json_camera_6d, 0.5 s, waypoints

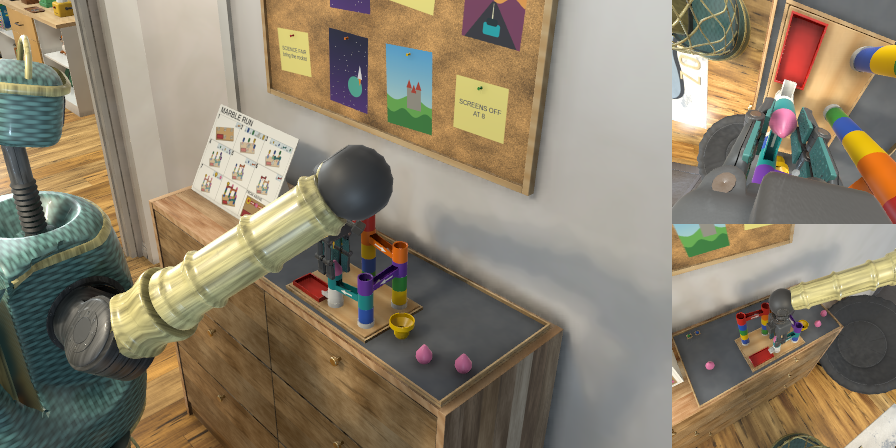R -5 99 1642, 3 87 49, 76 -34 55, 34. Base. Camera 1026, -3 -87 -49
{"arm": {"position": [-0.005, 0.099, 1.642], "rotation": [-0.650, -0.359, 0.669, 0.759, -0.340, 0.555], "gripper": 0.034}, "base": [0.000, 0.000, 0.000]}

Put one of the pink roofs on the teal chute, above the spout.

{"arm": {"position": [-0.005, 0.099, 1.642], "rotation": [-0.650, -0.360, 0.669, 0.759, -0.339, 0.555], "gripper": 0.057}, "base": [0.000, 0.000, 0.000]}
